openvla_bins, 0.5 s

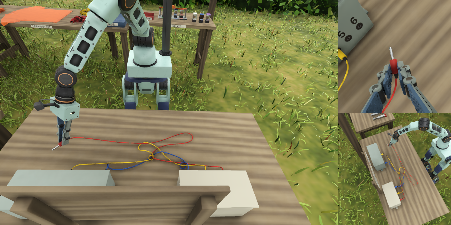R -452 113 700, -29 87 40, -83 -44 35, 14. Base. Camera 697, 6 -70 -71

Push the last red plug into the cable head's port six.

120 162 105 133 77 75 0 128 128 128
